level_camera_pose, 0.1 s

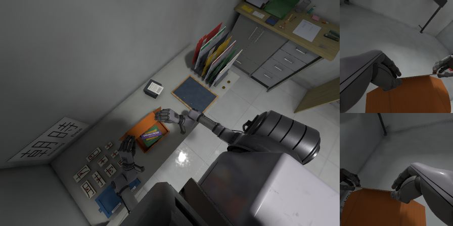R -79 687 189, -98 17 -4, -18 -96 21, 7, tips 15 35 125, 21 57 126, 5 57 127, -12 61 126, -29 51 109. L -216 687 67, 16 17 97, 19 96 -20, 6, tips 15 -35 124, 21 -56 126, 5 -58 126, -12 -63 126, -29 -49 109. Base. Camera 901, 0 95 32, 100 0 0
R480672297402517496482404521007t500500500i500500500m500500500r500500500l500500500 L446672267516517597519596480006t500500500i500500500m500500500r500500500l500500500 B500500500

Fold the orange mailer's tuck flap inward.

R486672299404526488471410533004t503503498i500504500m500500498r501493497l499504500 L443672261524526593529590467004t502497498i500496500m500501498r501509497l499496500
